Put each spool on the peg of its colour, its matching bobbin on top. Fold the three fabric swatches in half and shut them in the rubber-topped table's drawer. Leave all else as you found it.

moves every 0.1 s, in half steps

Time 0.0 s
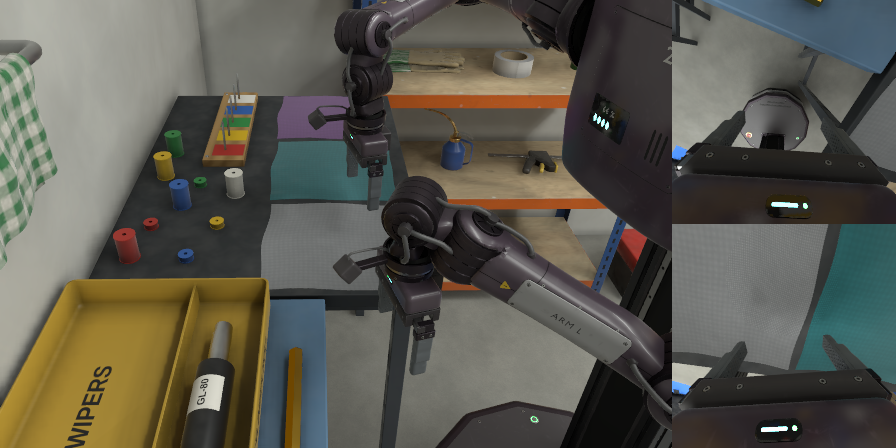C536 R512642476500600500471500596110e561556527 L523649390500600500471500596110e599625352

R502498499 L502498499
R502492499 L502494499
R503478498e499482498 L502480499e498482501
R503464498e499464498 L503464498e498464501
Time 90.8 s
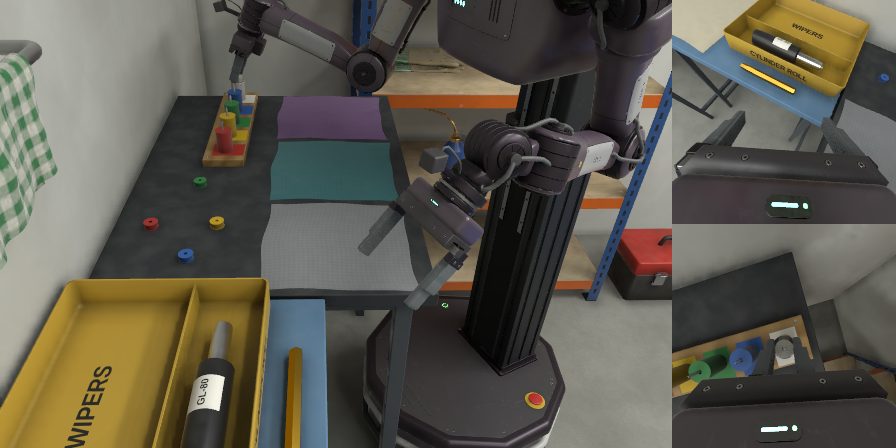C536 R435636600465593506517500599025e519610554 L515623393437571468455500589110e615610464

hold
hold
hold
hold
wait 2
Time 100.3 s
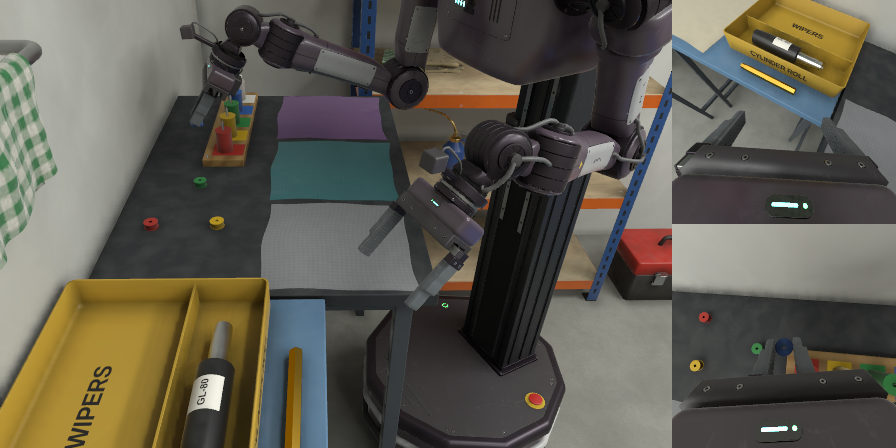C536 R427626520448585490481501598025e536615543 L516623393437571468455500589110e616610464

R506496592500516500500
R506496592503518500500
R507494593503518500500
R507494593500516500500
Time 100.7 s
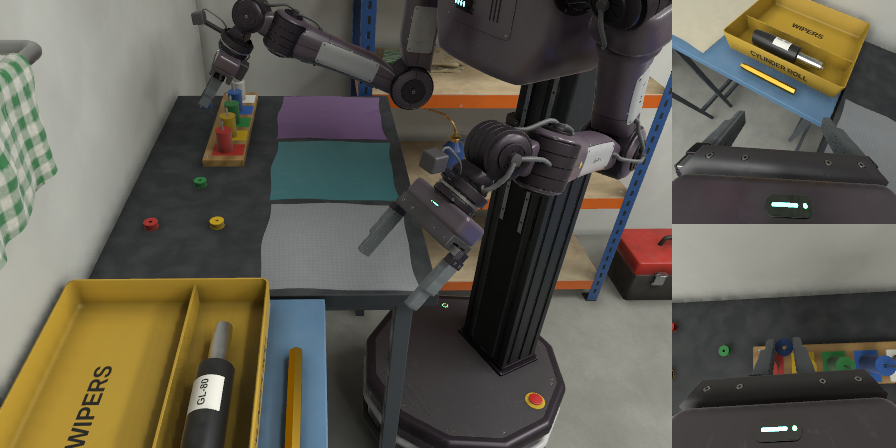C536 R428625540447585497494500600025e539615544 L516623393437571468455500589110e616610464

R509494592500516500500
R508494591500516500500
R514498586500516500500
R521502578500514500500
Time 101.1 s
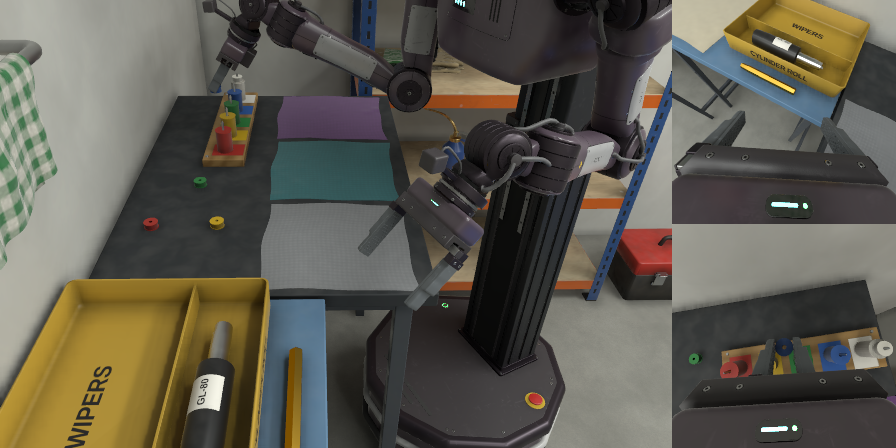C536 R430625560447585503506501600025e539615540 L515623393437571468455500589110e616610464

R524504575503512500500
R524504575503512500500
R525504577500512500500
R521504572500512500500
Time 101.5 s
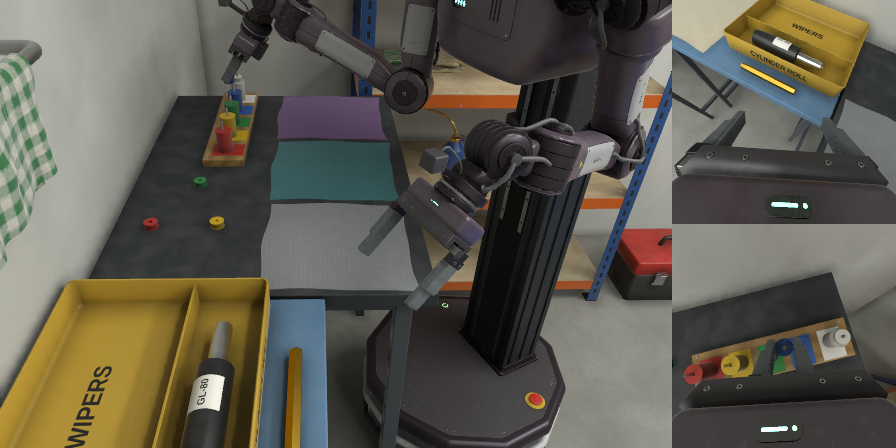C536 R435626576447585507515500599025e538615535 L516623393437571468455500589110e616610464

R512504554
R502502534
R497500515
hold
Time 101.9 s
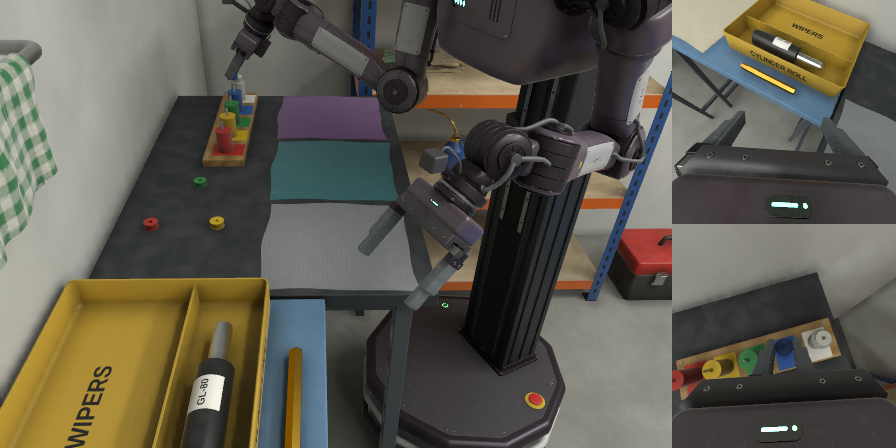C536 R435627583448585509517500599025e535614534 L515623393437571468455500589110e615610464

R503498500
hold
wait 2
R502498499
R503498498
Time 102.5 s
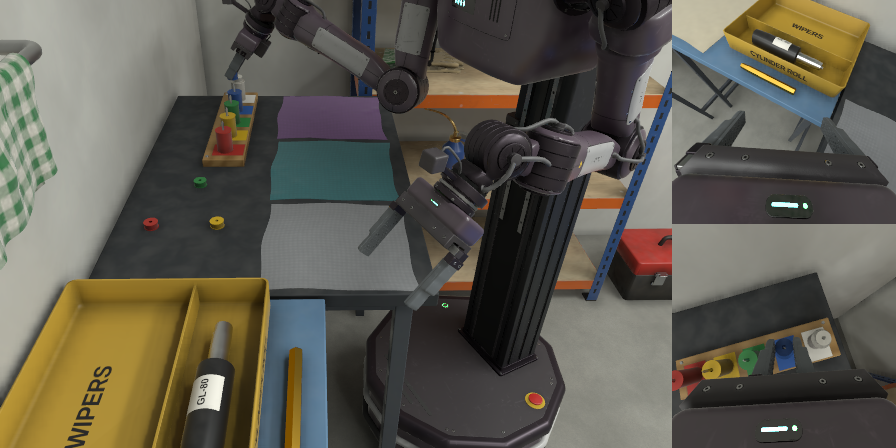C536 R435627583448585509517500599025e535614534 L515623393437571468455500589110e616610464

R503498498
hold
hold
R503504500500502500500
R504510499
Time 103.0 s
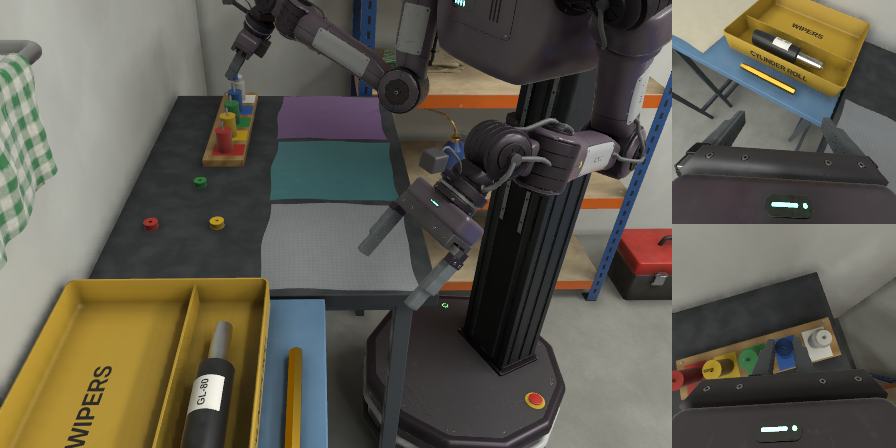C536 R435628583448585509517500599025e536614534 L515623393437571468455500589110e616610464

R503512498
R503510498
R503506500
R503504500
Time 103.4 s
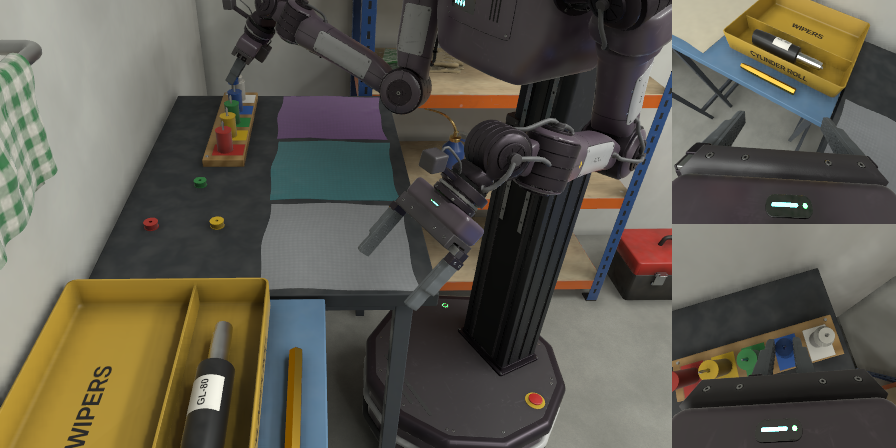C536 R436630582448585509517500598025e536614533 L515623393437571468455500589110e616610464

R503506500
R503508500
R500508500
R502510499
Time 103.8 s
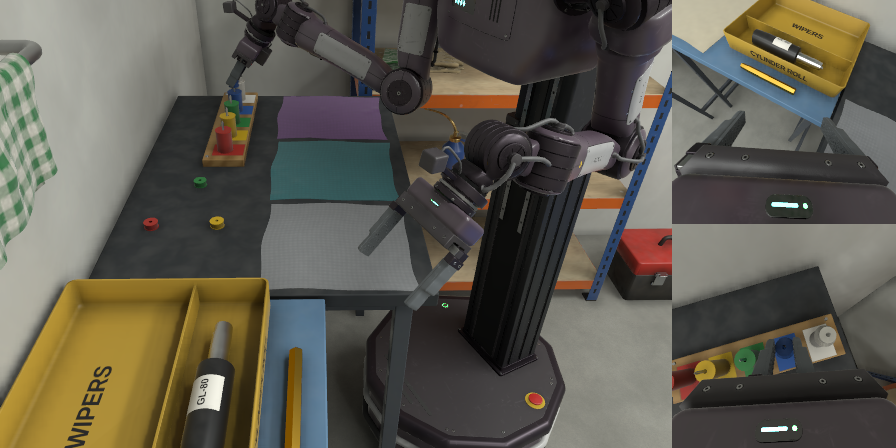C536 R435632582448585509517500598025e537614532 L515623393437571468455500589110e615610464

R503512500
R503512500
R502510499
R502506499
